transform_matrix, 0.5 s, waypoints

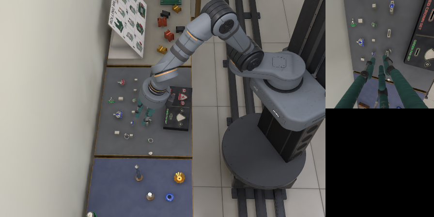R 595 -136 72, 27 -14 -95, -93 -29 -22, 28. Base. Camera 861 611 1345, -23 -49 -84, -88 47 -3
matrix: 0.249 -0.930 0.271 0.595 -0.944 -0.295 -0.145 -0.136 0.215 -0.220 -0.952 0.072; gripper: 0.028
base: 0.000 0.000 0.000

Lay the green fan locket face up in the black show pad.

matrix: 0.082 -0.980 0.183 0.651 -0.989 -0.102 -0.103 -0.306 0.120 -0.173 -0.978 0.068
